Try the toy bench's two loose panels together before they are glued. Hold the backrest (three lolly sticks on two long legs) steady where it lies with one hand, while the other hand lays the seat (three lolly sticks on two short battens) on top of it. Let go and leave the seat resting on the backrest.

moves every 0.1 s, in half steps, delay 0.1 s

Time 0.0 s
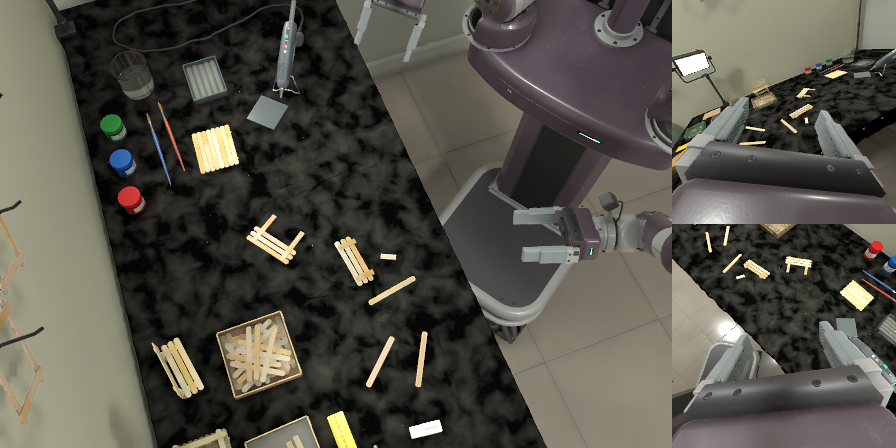C565 R516767471466573441407483532094e545657495 L576778373400508502505543590094e627713340

hold
R495498495 L494498500502498499500
R486498484498502499500 L482494499505496497500
R469496468496504499500 L463492498508492494500
R455494454496506499500 L446488499511486491500
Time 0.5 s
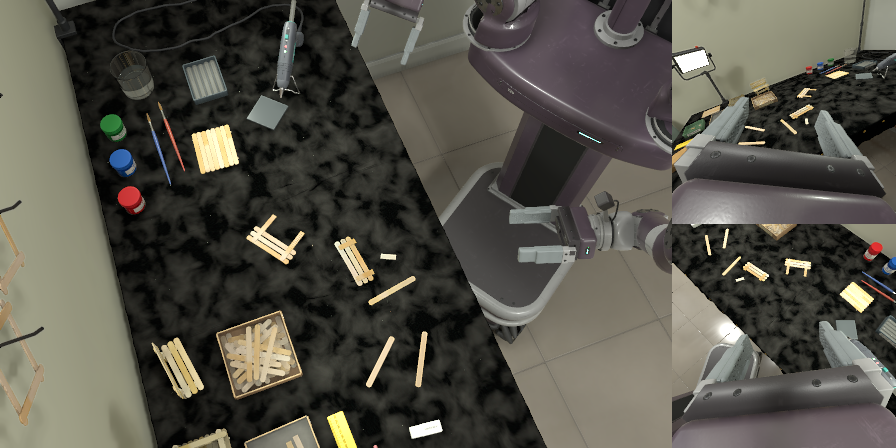C565 R513767467466573440407483533094e543658493 L572777372401510499503540592094e619711343

R442492442494506498500 L432484499513482489500
R436490434494506498460 L421480500516480488460
R432490431494508498460 L416476501516480486460
R431488428492510498460 L416474501516480486460
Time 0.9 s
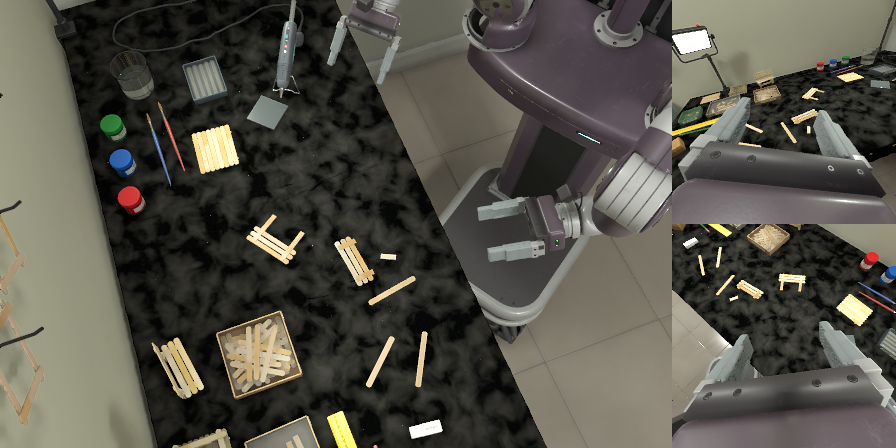C565 R499766453465572440408487538065e536658482 L555774372403521488494530595059e593698361

R432488426492508498465 L419474500518480487465
R433486429494508500500 L421474500518478487500
R433486429494508500500 L421474498516478486500
R433486429492508498500 L421472498516478486500
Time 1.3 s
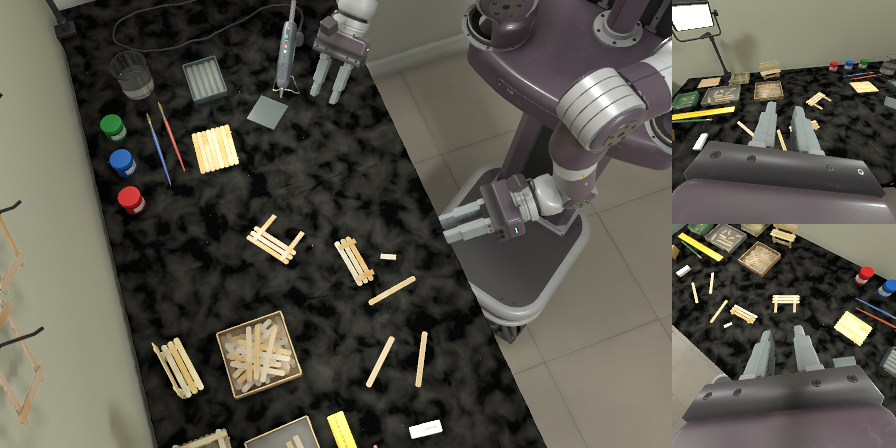C565 R483764437462570439411491544030e530659471 L537769372408532477482518597024e584681382

R446488441492508498500 L437476501514482487500
R469492464 L464484502509490492500
R481494478498502501500 L480488498505494495500
R486494484498502501500 L484490498505494497500
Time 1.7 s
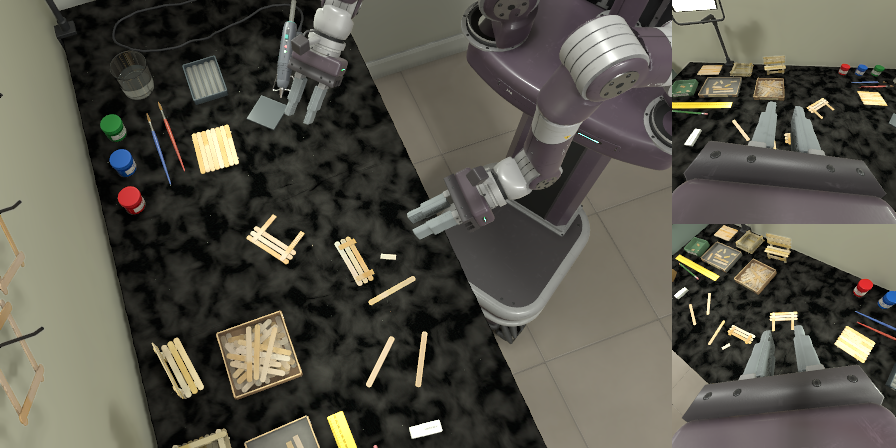C565 R474763427461568438412493547030e527661465 L526765372413540471474512596024e585673391

R486494484498502501500 L485492500503494497500
R484494483498502499500 L485494502504494495500
R484496483498504499500 L483494501505496495500
R484494483 L484492499505496497500
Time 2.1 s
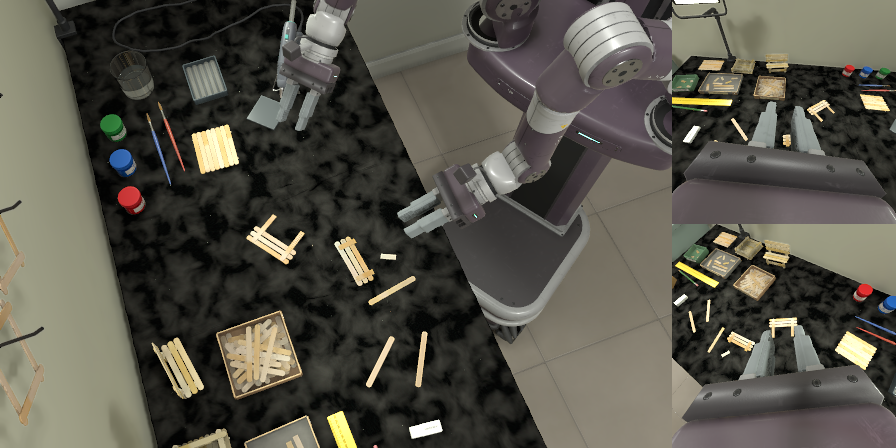C565 R470762424460567438413494549030e525662463 L522764372416544469470510595024e586671393

R475492470498504499500 L471488498507492496500
R452490449494506498500 L451480498513484491500
R439488437492508498500 L440476500516480488500
R442490440494508498500 L446478501514482487500
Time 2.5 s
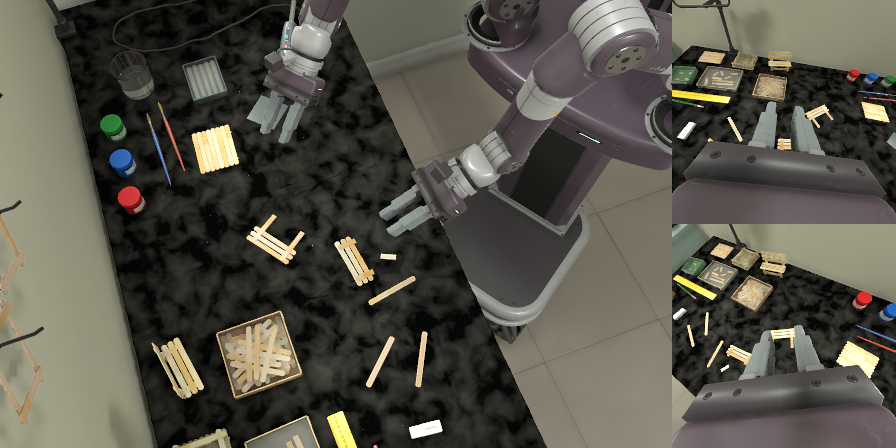C565 R460761414459566437415498553030e521664457 L512761372422552465461504592024e586668397

R455490452494506498500 L460482501512486489500
R472490467496504499500 L477486502508492494500
R487492482498504501500 L491492504505496497500
R498494493 L499496502502498499500
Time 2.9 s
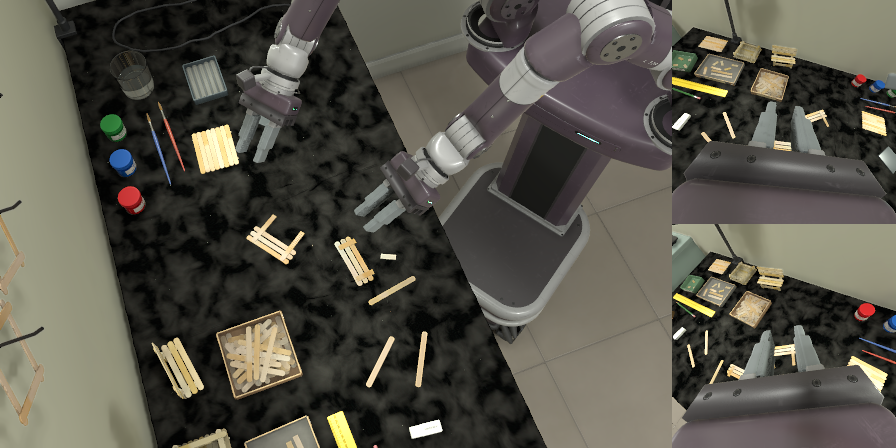C565 R453759406457565437417500556030e518667453 L505759372428558463454500589024e586667400

hold
hold
hold
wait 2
R504494501 L506496500
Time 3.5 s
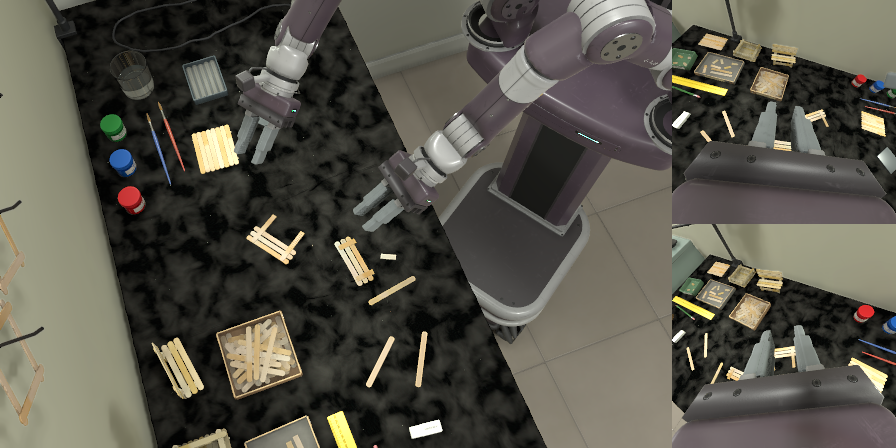C565 R452759405457564437417500556030e518667453 L505759372428559463454500589024e586667400

hold
R504496501 L504496501
hold
hold
hold
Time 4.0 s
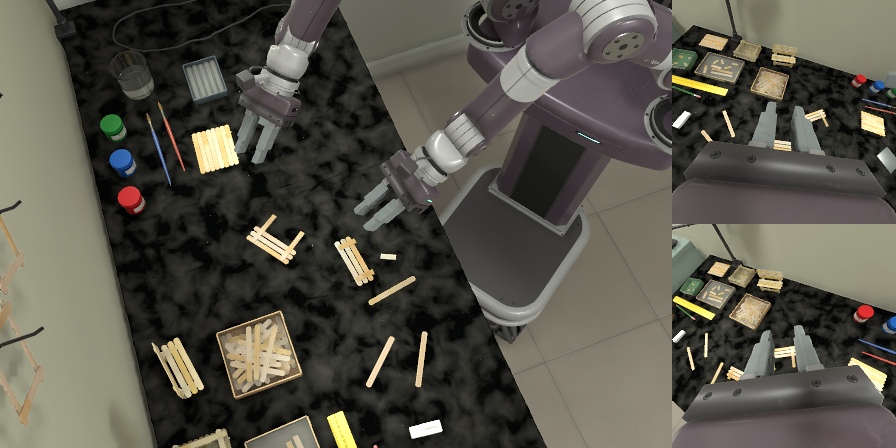C565 R453759406457564437417500556030e518666453 L505758372428559463454500589024e586666400

R504502501 L504504499
R504512501e498514499 L504512499e498516499
R502522501e500526500 L502522501e500526500
R502530499e500534500 L502530501e502534501
R504536499e498540499 L502538501e500540500
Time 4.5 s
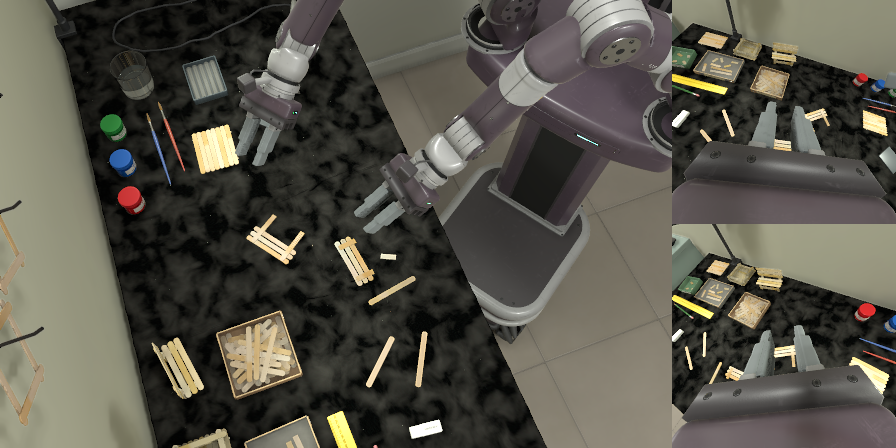C565 R453763406457564437417500556030e518671453 L505762372428559463454500589024e586672400

R504546501e496546499 L504546501e496546499
R504550501e494552500 L504550501e494550498
R502548501e496550499 L502546501e496548499
R502540501e498544499 L502540501e498544499
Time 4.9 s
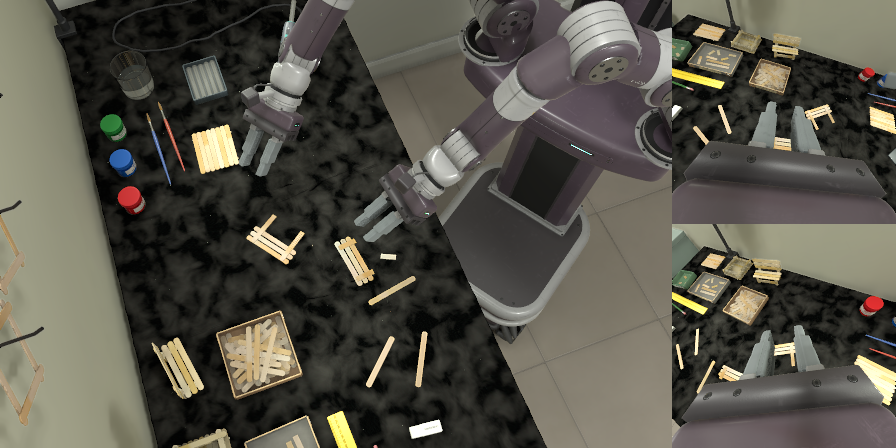C565 R453774406457564437417500556030e518682453 L505773372428559463454500589024e585682399

R502536501e500540500 L504538501e500542500
R504538501e500542500 L504540501e500542500
R504536501e500542500 L502536501e500540500
R502536501e498542499 L502538499e500540500
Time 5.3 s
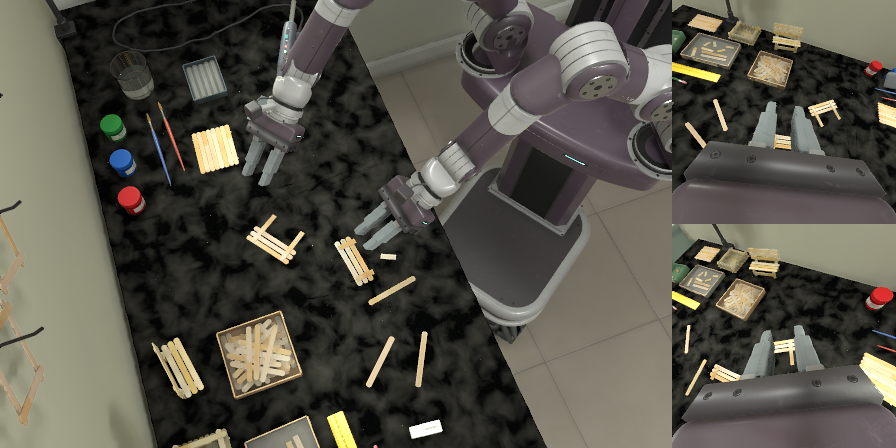C565 R453783406457564437417500556030e518691453 L505783372428559463454500589024e585691399

R502536501e498540499 L502536499e500540500
R502538499e498542499 L502538501e500542500
R502540499e498544499 L504540501e498544499
R504538501e500542500 L504538501e500542500
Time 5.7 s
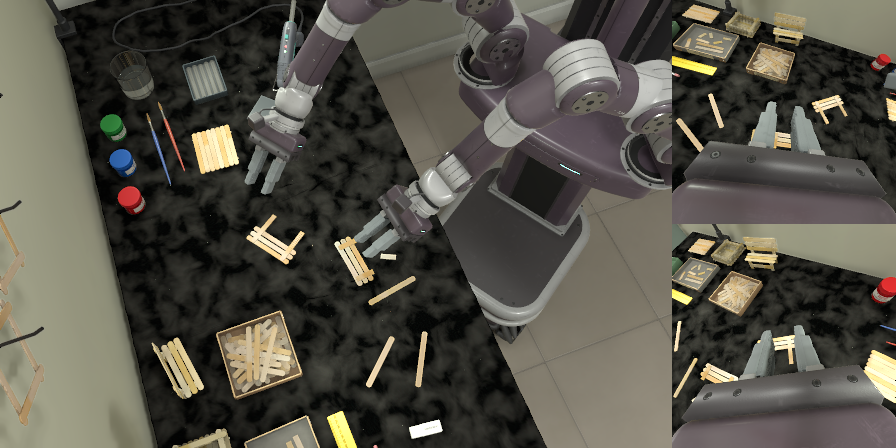C565 R453792405457564437417500556030e518700453 L505791372428559463454500589024e585700399

R504536501e500542500 L502538501e500542500
R502538501e500542500 L502538501e500542500
R502542501e498546499 L502542501e498544499
R502540501e498544499 L502540499e498544499
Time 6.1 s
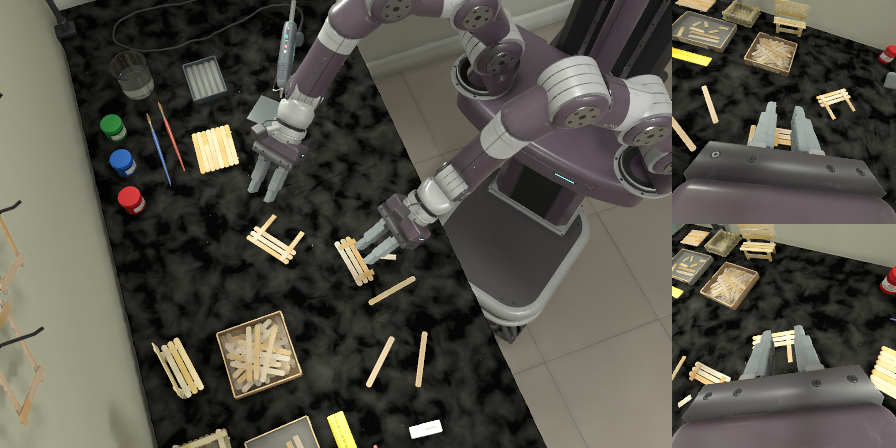C565 R453801406457564437417500556030e518709453 L505800372428559463454500589024e585709399

R502538501e498542499 L504540501e500542500
R504536501e500540500 L504536501e500540500
R504538501e500542500 L502538501e500542500
R502538501e498544499 L502540501e498542499
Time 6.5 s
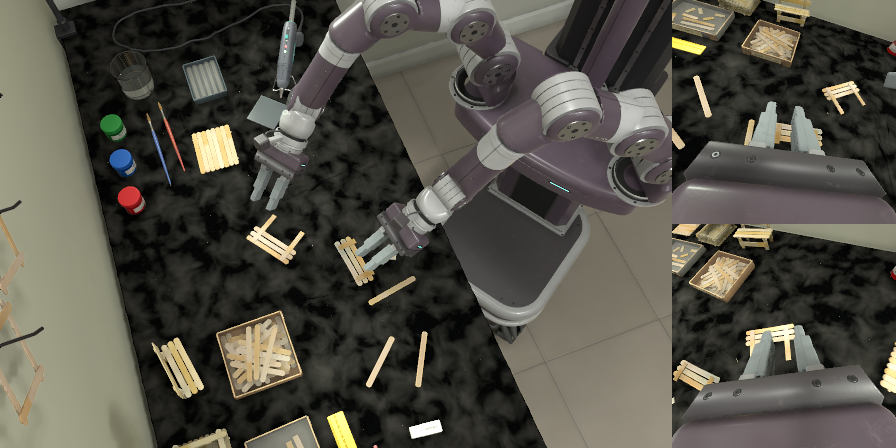C565 R453810406457564437417500556030e518718453 L505810372428559463454500589024e586718399

R502536499e498540499 L502538501e500540500
R502530499e502536501 L502530501e504536501
R502520501e504528501 L502518499e506526500
R504510501e502516501 L504510499e504514501
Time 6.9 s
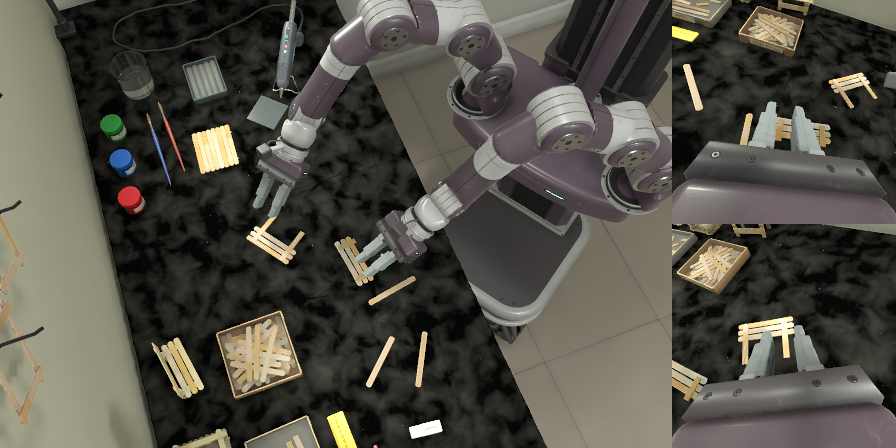C565 R453818405457564437417500556030e518726453 L505817372428559463454500589024e586726400

R504502501
L502500501
hold
hold
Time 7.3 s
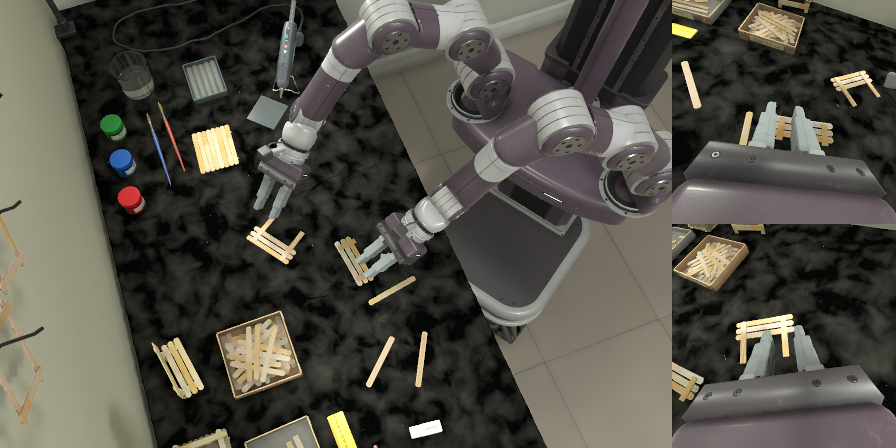C565 R453819406457564437417500556030e518726453 L505818372428559463454500589024e586727400

hold
R504504499 L505504504
R507518498500504500500 L509518507
R509530498500506500500 L509532507500502500500
R506532500500504500500 L507538504
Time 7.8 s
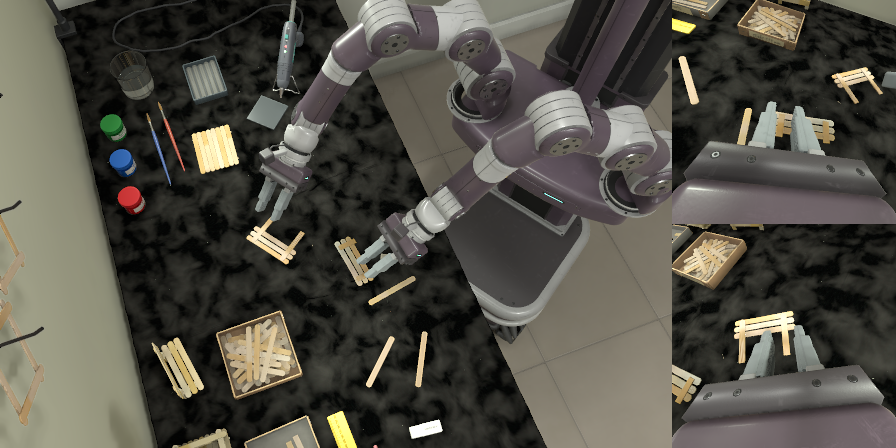C565 R454823405455564438419500558030e518729452 L506822373428559463455500589024e585729400

R504530499 L505532504
R504522501 L503522503
R502510501 L502512501
R504504501 L502506499
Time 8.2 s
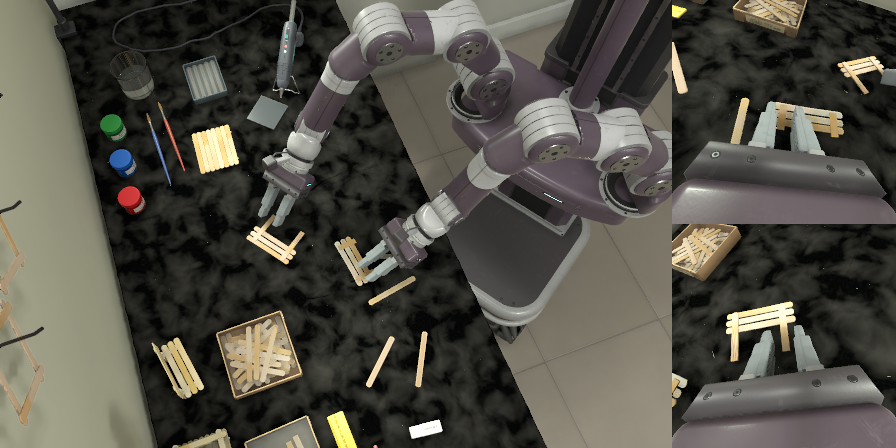C565 R454828405455564438419500558030e516732451 L507828374428559463455500589024e582732399

L502506499
L502504501
L502504501
hold
hold
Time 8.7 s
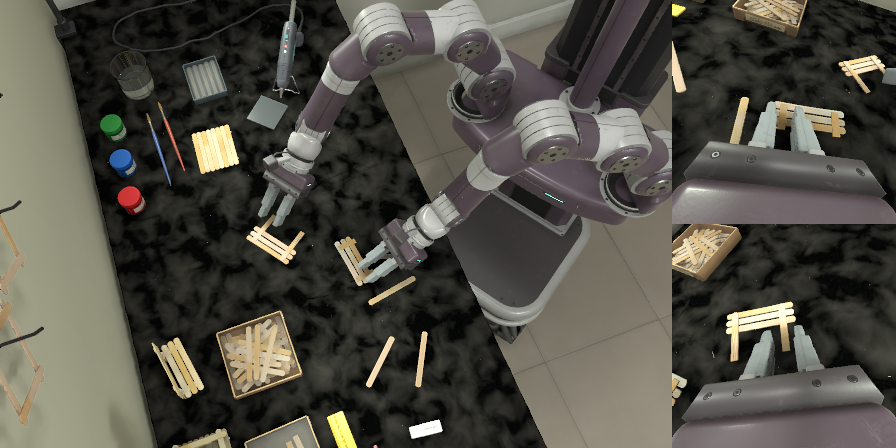C565 R454827405455564438419500558030e516732451 L507828374428558463455500589024e582733399

R502504501501500498478 L504504501500500500484
hold
hold
hold
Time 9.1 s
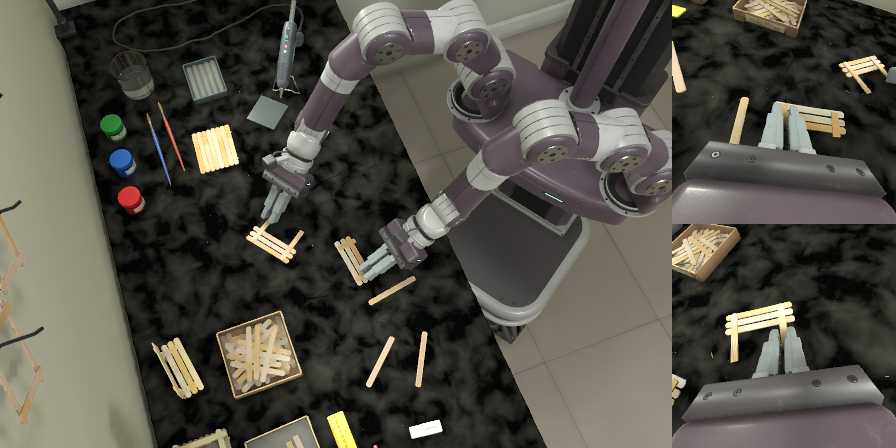C565 R454827406455564438419500559010e516732452 L507828374427558463455500589010e582733399

L502504501
L499492502
L491478502
L468464501500498500500
L445460505500496500500
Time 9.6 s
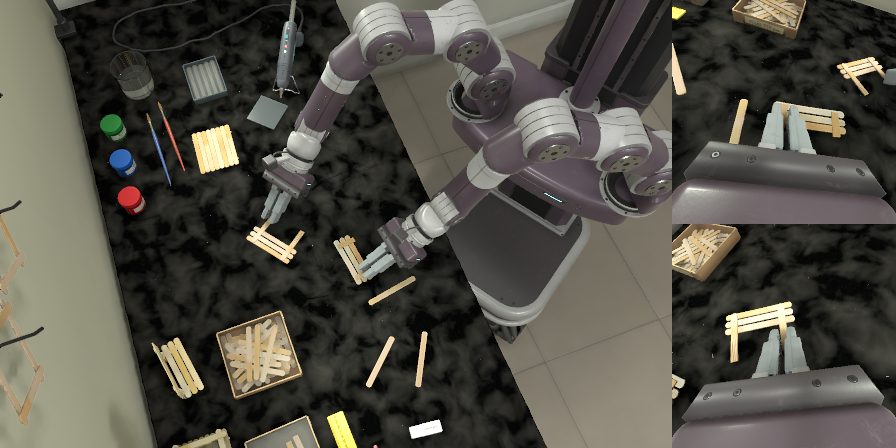C565 R454827405455564438419500559010e516732452 L505825374428559463455500589010e582732400

R504504499 L423468509500492500500
L407476511500490500500
L403486512500488500500
L401494513500486500500
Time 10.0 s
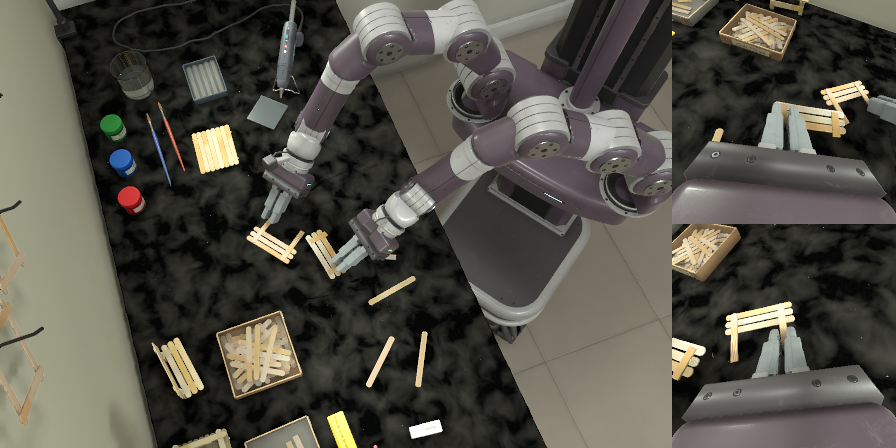C565 R454827405455564438419500559010e516732452 L486820376430559459449500586010e576739404

L411504512499488502500
L424510512499490502500
L446512507499494502500
L470514504499496502500
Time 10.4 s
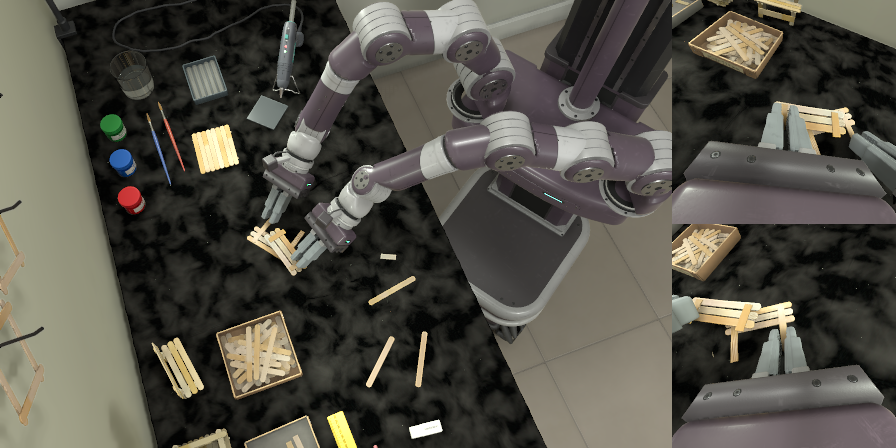C565 R454827405455564438419500559010e516732452 L468822379434559453442500581010e568758407

L487508501
hold
hold
hold
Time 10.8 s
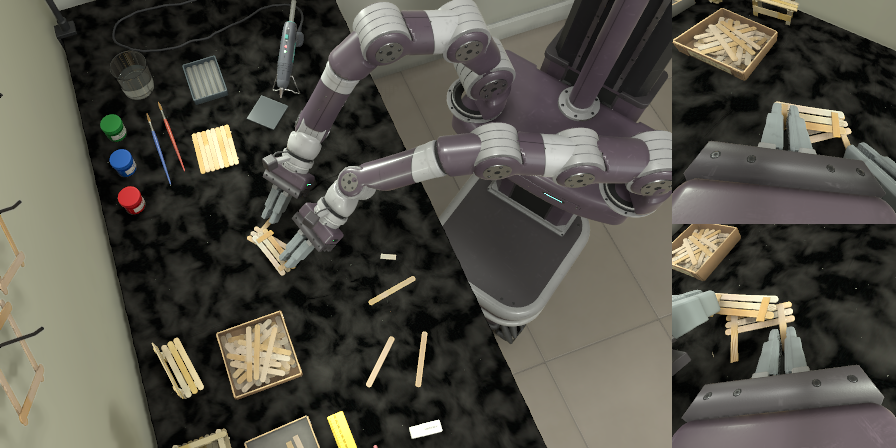C565 R454827405455564438419500559010e516732452 L465823379435559452441500581010e567762407

hold
hold
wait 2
L504510509500502500500
L505522520
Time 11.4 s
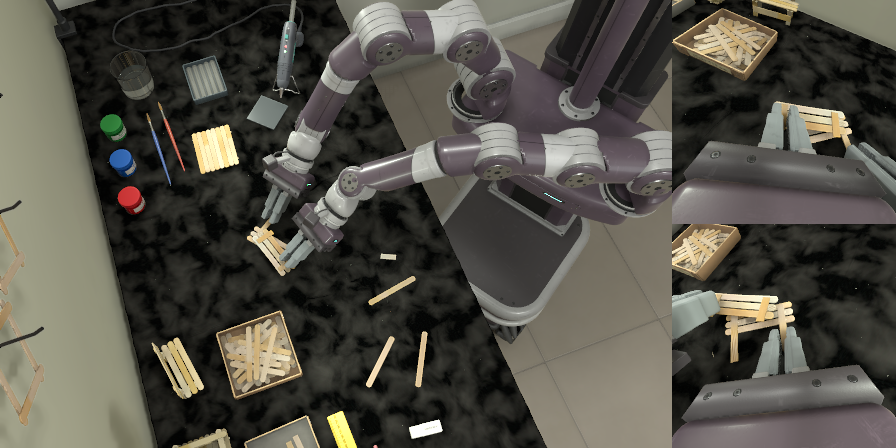C565 R454827405455564438419500559010e516732452 L465823379434558452441500581010e567762408

L503520520500502500500
L502512513
L502506507
hold
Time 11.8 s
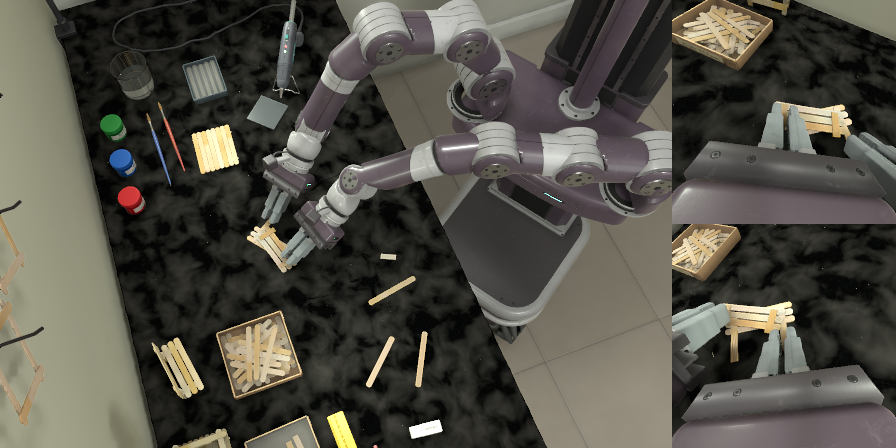C565 R454827405455564438419500558010e516732452 L465828383434559453442500582010e567764409

hold
L502500501500500500512
hold
L502498499
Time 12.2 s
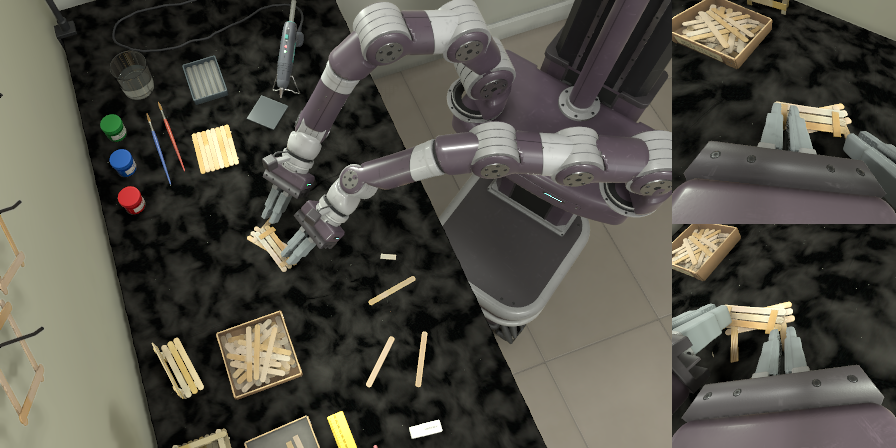C565 R454827405455564438419500559010e516732452 L465828383434558453442500582022e567764409

L502496499
L504488499
R502502499500500500520 L504480501
L508472502
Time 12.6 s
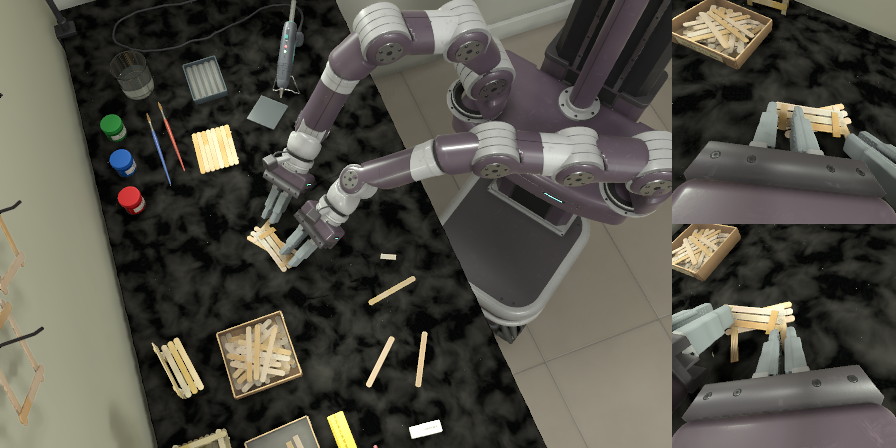C565 R454827405455564438419500559010e516732452 L466826383434558453442500582022e567762409

L513464504
L521456508
L530452511500500500540
R499492502 L540452512501500498540
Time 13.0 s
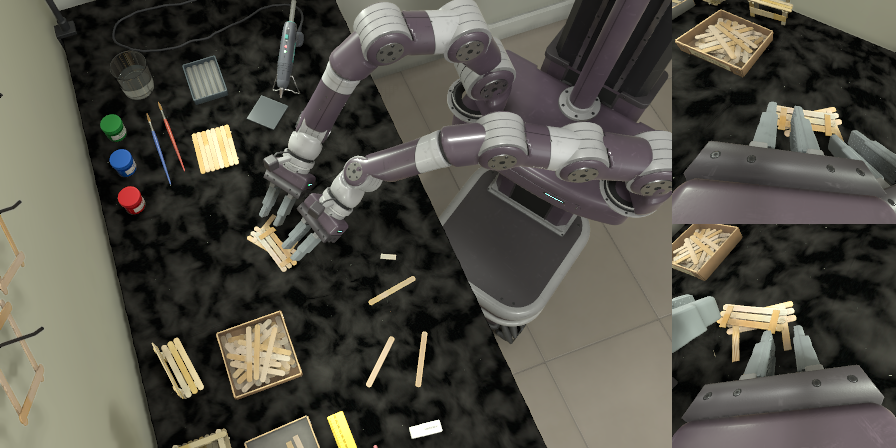C565 R454827405455564437419500558029e516732452 L469818384434558453442500582026e570751410

R501480504501502498540 L544458513501500498540
R505462512500500500540 L549460516500500500532
R510448524502500501540 L553464517
R513440543500500500529 L548470516
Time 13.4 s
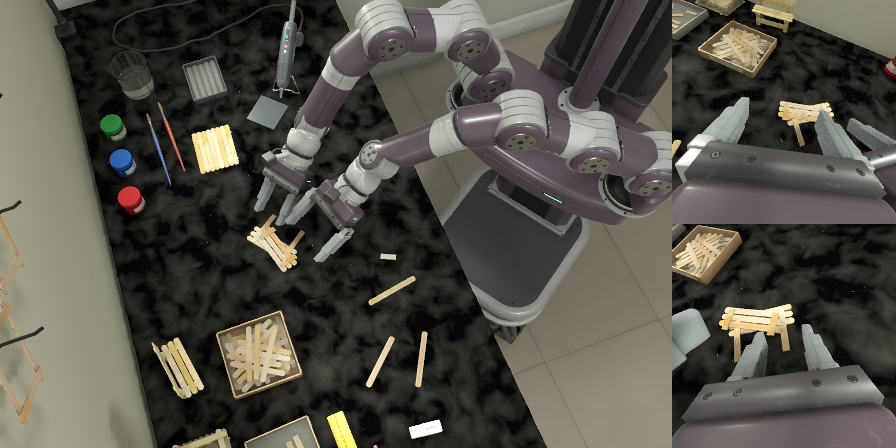C565 R454822407455564438419500559074e519726454 L478809387434558453443500582094e577736412

R515444556500500500500 L537480510
R513456556 L525488507
R512470545 L517492505
R507484525 L510494501
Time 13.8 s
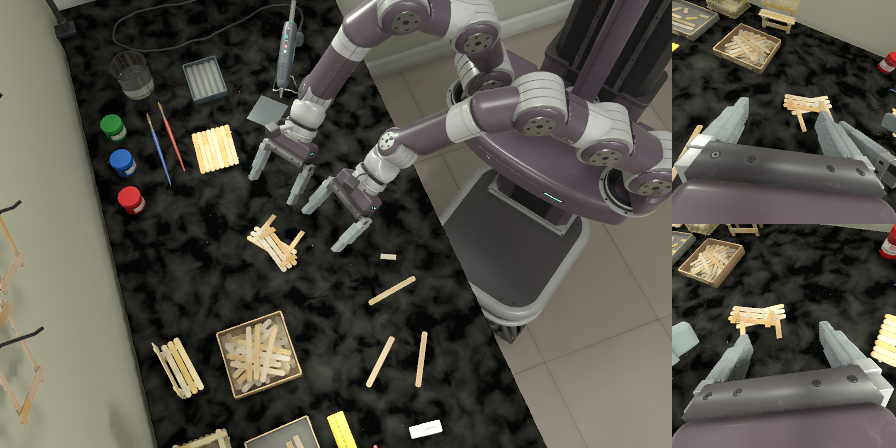C565 R457812419455564438419500559094e525719461 L485805389434558453442500582094e581731413

hold
hold
hold
L504498501
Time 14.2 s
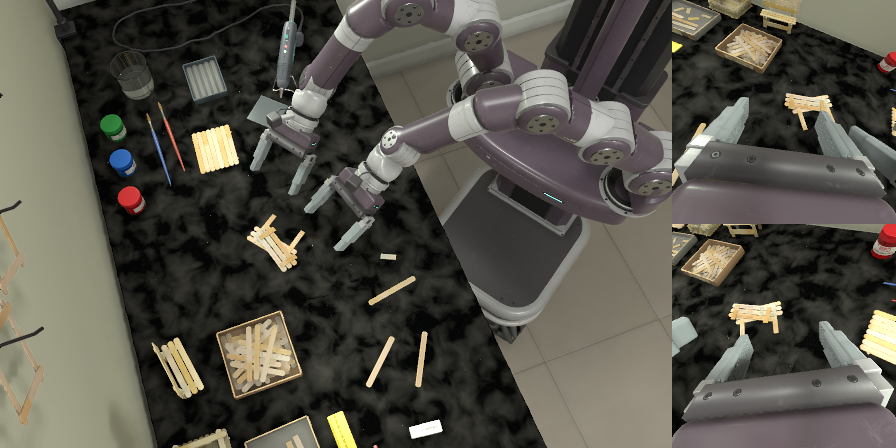C565 R457811420455564438419500559094e526718462 L485805389434559453442500582094e581731413

hold
hold
hold
hold
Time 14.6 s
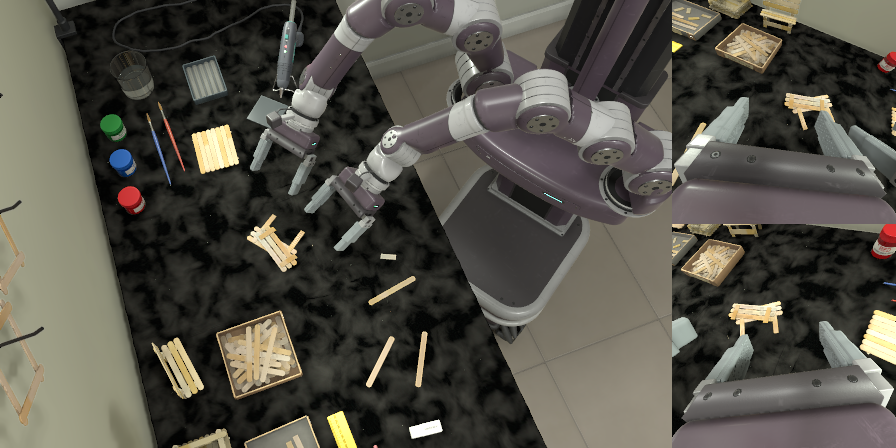C565 R458811420455564438419500559094e526718462 L486805389434559453442500582094e581731413

hold
hold
hold
hold
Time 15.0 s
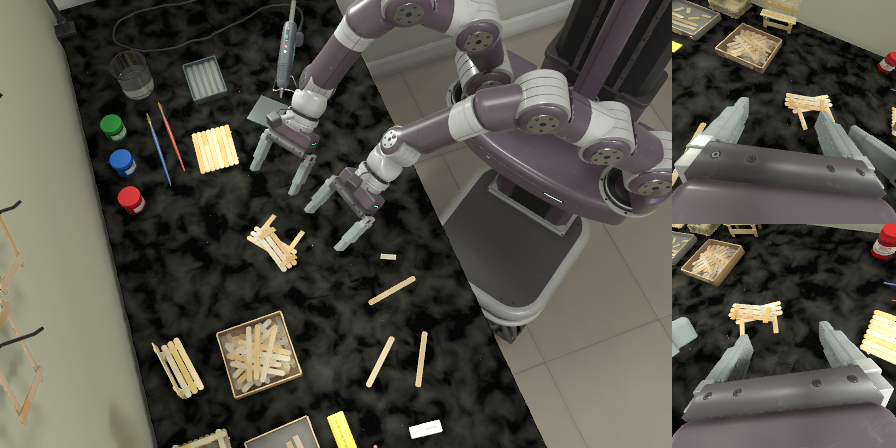C565 R458811420455564438419500559094e526718462 L486805389434559453442500582094e581731413

hold
hold
hold
hold
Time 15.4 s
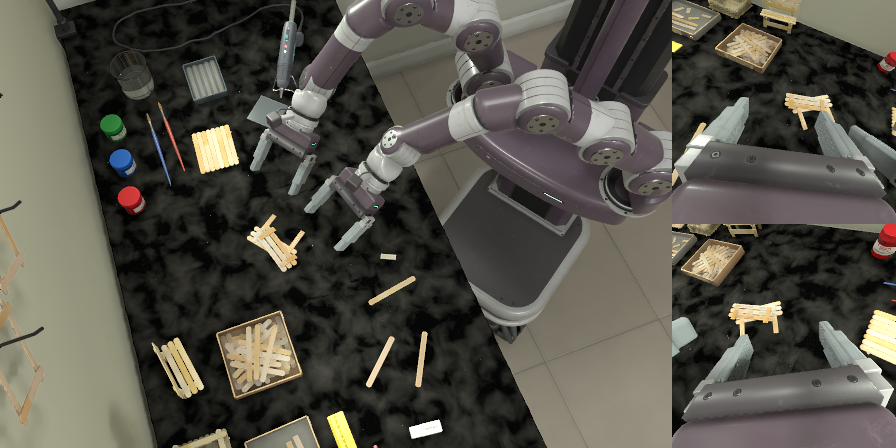C565 R458811420455564438419500559094e526718462 L486805389434559453442500582094e581731413

done
